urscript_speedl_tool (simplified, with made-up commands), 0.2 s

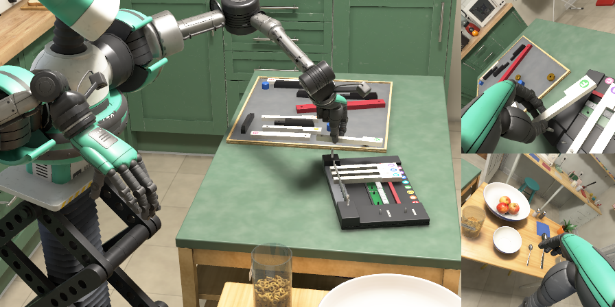R -207 645 1098, 1 100 0, 89 -1 -45, 96, tips 15 -12 123, 21 106 124, 4 106 125, -13 107 122, -28 104 102. L 221 826 1670, 3 100 2, -37 3 -93, 7, tips 15 -36 124, 23 -59 125, 6 -58 126, -10 -43 56, -22 -42 51. Base. Camera 915, -2 46 89, 100 4 0

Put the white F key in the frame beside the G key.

right: speedl(in_tool([0.000, 0.000, 0.000, 0.00, 0.00, 0.00]), a=5)
right: rq_move(0)
right: set_thumb([0.000, 0.000, 0.000])
right: set_index([0.000, 0.000, 0.000])
right: set_middle([0.000, 0.000, 0.000])
right: set_ring([0.000, 0.000, 0.000])
right: set_little([0.000, 0.000, 0.000])
left: speedl(in_tool([0.147, 0.220, 0.002, 0.04, -0.01, -0.72]), a=5)
left: rq_move(255)
left: set_thumb([0.000, 0.000, 0.000])
left: set_index([0.000, 0.000, 0.000])
left: set_middle([0.000, 0.000, 0.000])
left: set_ring([0.000, 0.000, 0.000])
left: set_little([0.000, 0.000, 0.000])
set_base([0.000, 0.000, 0.00])
